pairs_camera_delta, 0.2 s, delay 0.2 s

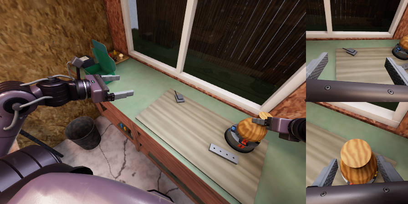R 466 83 487, 12 2 99, 98 13 -12, 75. L -117 -66 462, 78 -19 60, 58 58 -58, 110. Base. Camera 632, 0 -68 -74

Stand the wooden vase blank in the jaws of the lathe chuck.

R: position x=-7 y=-7 z=-62 rotation rx=-0.1 ry=+0.0 rz=+0.0 | L: position x=+0 y=+0 z=+0 rotation rx=+0.1 ry=+0.0 rz=+0.0
